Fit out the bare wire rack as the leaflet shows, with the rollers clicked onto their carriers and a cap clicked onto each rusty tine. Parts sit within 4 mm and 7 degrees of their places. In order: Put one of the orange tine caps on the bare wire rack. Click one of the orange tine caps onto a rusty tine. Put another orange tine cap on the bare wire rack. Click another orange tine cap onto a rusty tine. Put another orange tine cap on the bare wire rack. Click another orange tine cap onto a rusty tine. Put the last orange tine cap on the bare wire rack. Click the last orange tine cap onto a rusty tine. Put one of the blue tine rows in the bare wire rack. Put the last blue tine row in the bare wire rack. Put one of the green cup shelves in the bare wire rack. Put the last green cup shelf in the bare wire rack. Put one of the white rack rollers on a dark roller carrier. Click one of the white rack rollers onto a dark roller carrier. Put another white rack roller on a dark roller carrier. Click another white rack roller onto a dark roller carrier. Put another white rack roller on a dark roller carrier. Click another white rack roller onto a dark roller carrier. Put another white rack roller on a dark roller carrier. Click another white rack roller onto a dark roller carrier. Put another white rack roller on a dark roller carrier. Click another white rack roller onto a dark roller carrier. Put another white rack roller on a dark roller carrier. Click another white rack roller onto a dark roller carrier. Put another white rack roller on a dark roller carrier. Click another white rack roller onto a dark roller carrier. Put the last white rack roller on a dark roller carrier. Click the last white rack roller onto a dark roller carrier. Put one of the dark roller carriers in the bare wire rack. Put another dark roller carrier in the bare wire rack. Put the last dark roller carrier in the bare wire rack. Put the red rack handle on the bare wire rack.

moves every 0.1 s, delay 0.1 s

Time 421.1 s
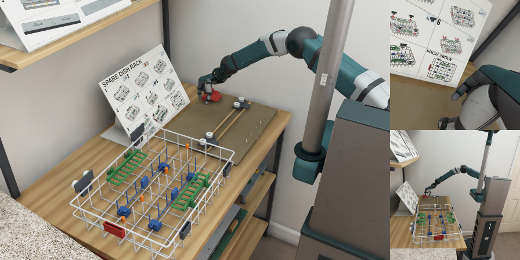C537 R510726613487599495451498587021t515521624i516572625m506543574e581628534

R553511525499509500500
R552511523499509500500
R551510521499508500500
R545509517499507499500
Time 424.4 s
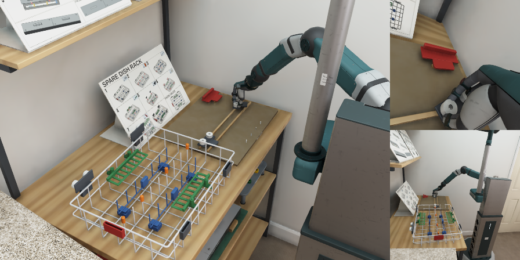C537 R546742629487599496471500596008t512530623i521562625m506543569e595632545

hold
Rt510525491m501500497
R501492499500499499500
R502479497500497498500t511525490m500500497
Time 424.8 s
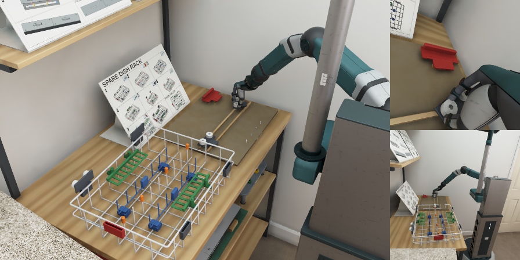C537 R546742629487599496471501596007t512530623i522562625m506543566e595632545

R505474491499492494500
R511481483498485487500
R515491477497479483500t509525491i499473488m500502499
R517496475496476482500
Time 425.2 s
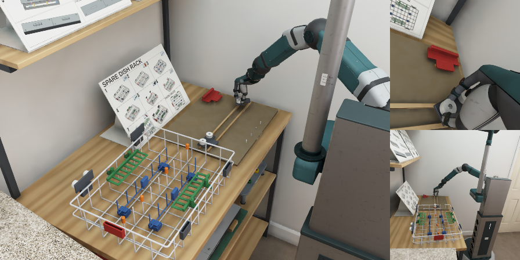C537 R549734624500600493457506590008t515530623i521563626m506543564e596625543

R517497473496475482500i501474488
R517497473495475483500t502526490i505476490
R517497473494475484500
R517497473494474485500t498525491i501474489
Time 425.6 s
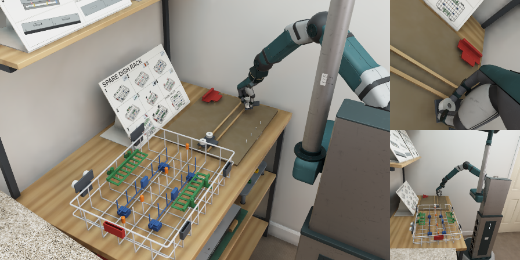C537 R557733613527596493433524570010t522529624i523563626m506545563e596618540

R517497472494473486500t502525491i495472487
R517497472494473487500t507525490i493472486
R517497472493473488500t510525491i496473487
R517497472492473489500t508526490i503475489
